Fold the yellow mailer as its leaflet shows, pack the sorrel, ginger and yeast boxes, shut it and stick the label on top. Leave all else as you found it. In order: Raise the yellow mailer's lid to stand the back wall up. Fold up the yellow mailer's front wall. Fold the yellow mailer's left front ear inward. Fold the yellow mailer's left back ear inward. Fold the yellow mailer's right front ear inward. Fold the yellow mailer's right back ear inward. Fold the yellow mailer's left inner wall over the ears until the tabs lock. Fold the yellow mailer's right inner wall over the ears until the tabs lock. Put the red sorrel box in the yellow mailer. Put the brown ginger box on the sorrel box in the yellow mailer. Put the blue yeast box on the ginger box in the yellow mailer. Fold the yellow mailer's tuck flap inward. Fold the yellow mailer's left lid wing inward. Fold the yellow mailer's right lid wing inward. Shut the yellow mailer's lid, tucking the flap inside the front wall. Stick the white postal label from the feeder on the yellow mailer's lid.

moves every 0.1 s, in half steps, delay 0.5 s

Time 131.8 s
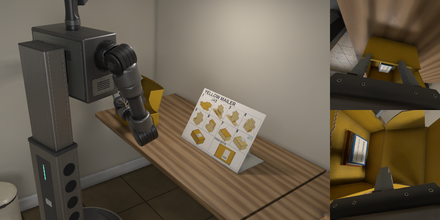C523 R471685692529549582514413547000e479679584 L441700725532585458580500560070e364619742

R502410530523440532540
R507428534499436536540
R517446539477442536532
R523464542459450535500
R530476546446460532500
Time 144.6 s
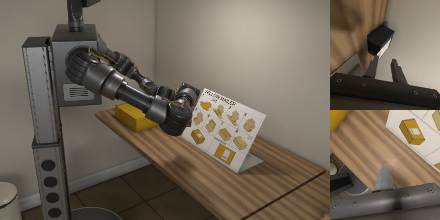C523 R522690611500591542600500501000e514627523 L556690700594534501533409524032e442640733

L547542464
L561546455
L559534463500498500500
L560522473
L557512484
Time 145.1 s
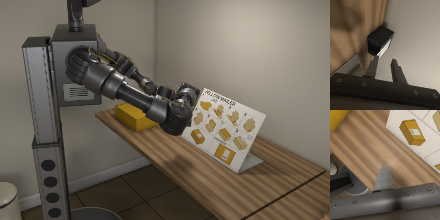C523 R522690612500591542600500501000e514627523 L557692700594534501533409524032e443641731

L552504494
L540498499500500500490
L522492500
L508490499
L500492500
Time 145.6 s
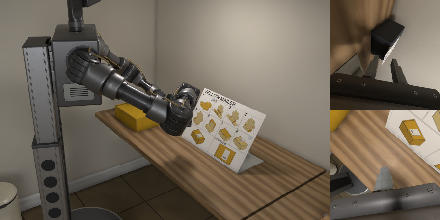C523 R522690612500591542600500501000e514627523 L571700692594534502533409524032e456647714

hold
hold
L500500500500500500478
hold
hold
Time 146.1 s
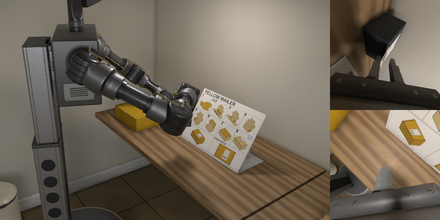C523 R522690612500591542600500501000e514627523 L578699691594534502533409524022e460646711

hold
hold
hold
hold
hold
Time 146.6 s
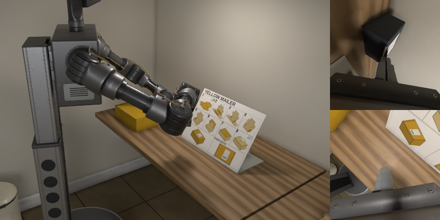C523 R522690612500591542600500501000e514627523 L578699691594534502532409524000e460646711

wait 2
L498488498
L498474498
L498458498
L498446498e499472534
L498434502e501464538
L494432506
L474442526
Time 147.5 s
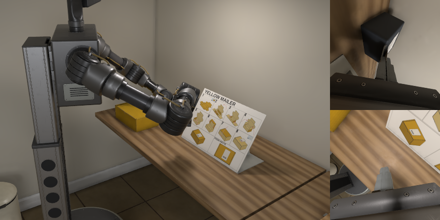C523 R523690612499591542600500501000e514627523 L578696691594534502532409524000e460645712

L455458546
L463478539
L483492517
hold
hold
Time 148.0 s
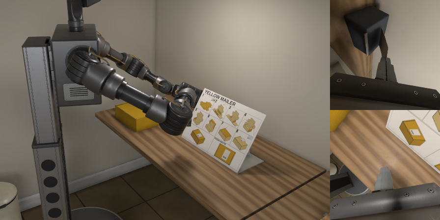C523 R523690612500591542600500501000e514627523 L576681693594534502532409524000e457637723

hold
hold
hold
hold
L500500500
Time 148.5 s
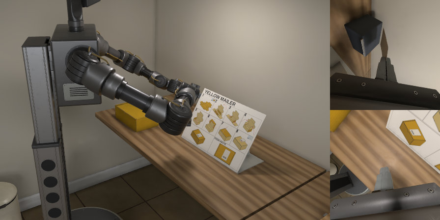C523 R522690612500591542600500501000e514627523 L571679698594534502533409524000e452636729

hold
hold
hold
B500500503
B500500512
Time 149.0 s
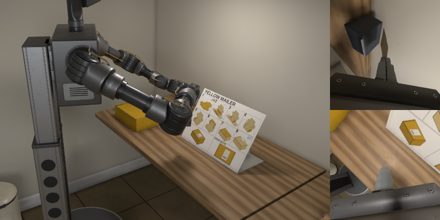C523 R522690612500591542600500501000e514627523 L571678698594534502533409524000e452636729

B500500525
R498500504 L498500504 B500500539
B500500551
L496500506 B500500561
B500500567
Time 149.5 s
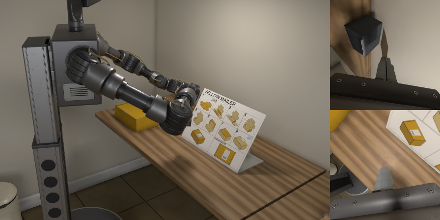C523 R522690613499591542600500502000e515627524 L570678700594534503532409525000e451636729

B500500573
B500500574
L498498500 B500500576
R498498502 B500500573
B500500567
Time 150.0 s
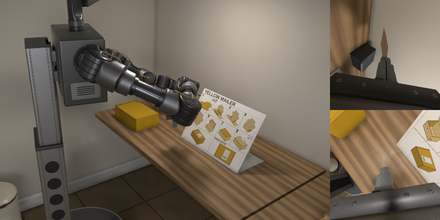C523 R517690638491591541598500522000e528627549 L546679733592534521527409530000e424636737

B500500561
R502500498 L502498498 B500500551
L504500498 B500500541
R502500498 L504500498 B500500528
R502500496 L504500498 B500500515
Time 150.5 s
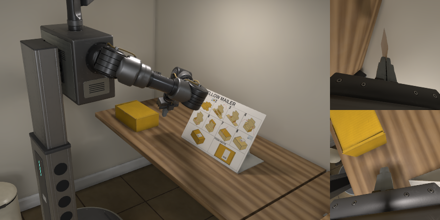C523 R501690669480591537588500548000e536627587 L503678768582534545517409537000e384636739

R504500496 L506498498
hold
L502498498
hold
hold
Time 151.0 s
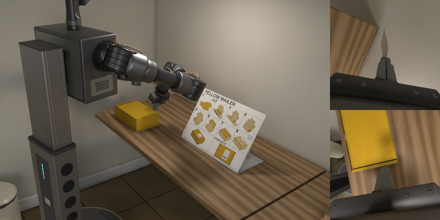C523 R491690682475591534581500559000e536627606 L479679781575534556512409539000e366636736

hold
hold
hold
L486502447504512498500
L470506392506522496500
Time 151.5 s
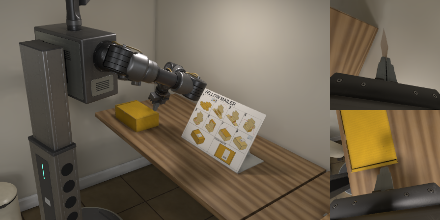C523 R491690682475591534581500559000e537627605 L480678780575534556512409539000e366636736

L459510365508528495500
L461508363510530493500
L463508362510530493500e447516484
L463508360508530493500e453516484
L461508361508530493500e456518481
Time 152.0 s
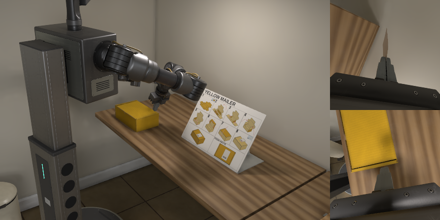C523 R491690682475591534581500559000e537627605 L478679770580532551514408536000e360637735

L459510361508530493500e460524477
L459508363508528493500e464524475
L459508363508528493500e470524472
L461508363510530493500
L464510370508528493500
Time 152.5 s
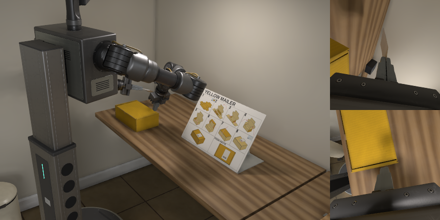C523 R491690682475591534581500559000e537627605 L467681732593524529517404524000e347642731

L476504418504518496500
L489502467
hold
L502502502
hold
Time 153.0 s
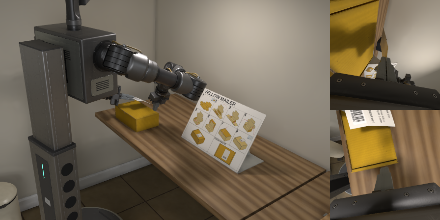C523 R491690682475591534581500559000e537627605 L458683701598518509517402514000e339648724

hold
R465500545 L500528500
R435500589 L500556500
R420500608 L500560502
R433500593 L498542506
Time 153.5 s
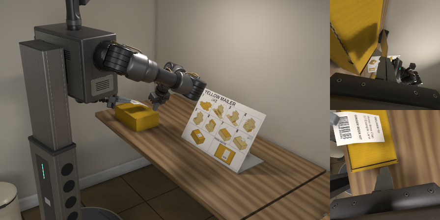C523 R491690682475591534581500559000e537627605 L457684697598517506517402513000e338649723

R447502568 L498522500
R463502547
R480512528
R491524515
R496536504
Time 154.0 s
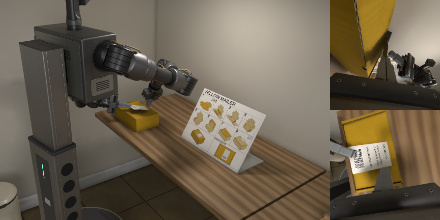C523 R478690701475591533580500559000e525627624 L457694697598517506516402513000e340653719

R498538500
R500530498
R502518498
R502512500
L500500498500500500513
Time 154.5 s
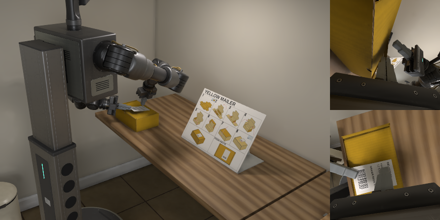C523 R472695708475591534581500559000e518628630 L456695697598517506517402513000e340653719

hold
hold
hold
L500500502
L490500503e494492506
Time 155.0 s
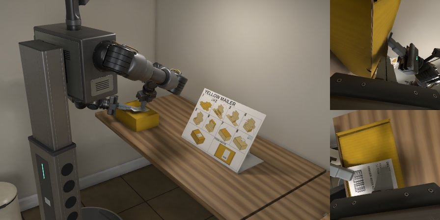C523 R472698708475591534581500559000e517630630 L456695697598517506517402513005e340653719

L478498502
L472496500
L466492501
L447480516
R500508500 L426466530500500500540
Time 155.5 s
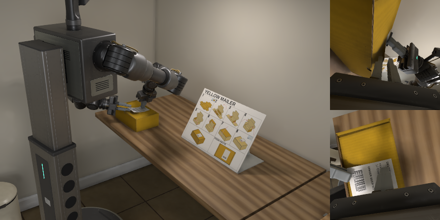C523 R472698708475590534581500559000e517630630 L455694696598518506517402513013e339653719

R500496498 L419454548500500500540
R494484494 L429450562500500500540
R472484480 L437450573500502498540
R455494465 L445456570500502500529e452420522
R461514469 L465472547
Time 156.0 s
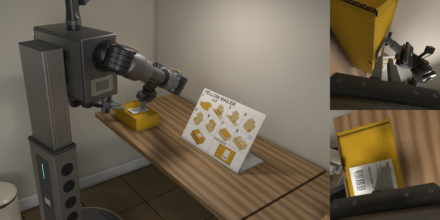C523 R472698708475590534581500559000e517630630 L443690699598518506517402512013e328646721

R481526485
R496522496
R500508498
R500496496
R493484492e506488504
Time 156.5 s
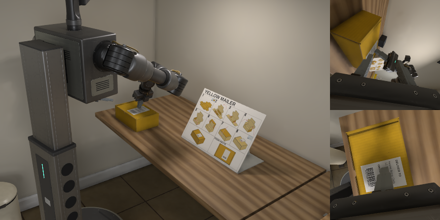C523 R465697702475591534581500559000e517633628 L428679715598518505517402512060e314627727

R472484478e502496502
R453494463e494510498
R458514469
R479526486
R496522496
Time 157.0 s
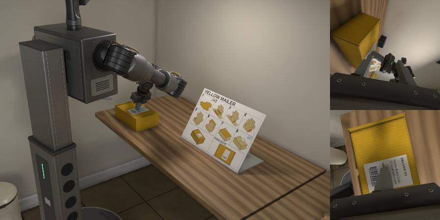C523 R464697702475591534581500559000e517633628 L428679715598518505517402513060e314627727

hold
hold
hold
hold
L502502502
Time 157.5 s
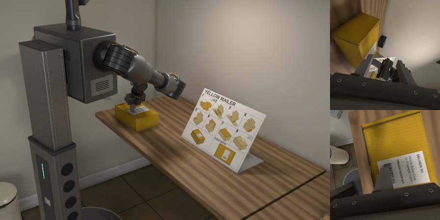C523 R457699696475591534581500559000e515636627 L428679715598518505517402512060e314627727

hold
hold
L502500502
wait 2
R502484500
R502458498498500500540
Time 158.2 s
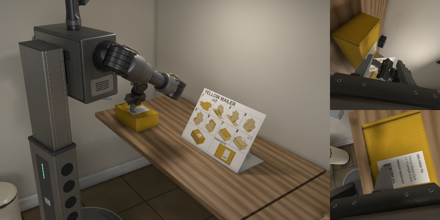C523 R457699696475590535581500559000e515636627 L428679715598518505517402512060e314627727

R504442494500500500540e519456515
R509448483500500500540e531444510
R517452467500500500540e544438497
R526458448500500500537e550448478
R535462427e559450461
R541468413e566452445
R548474396e568464425
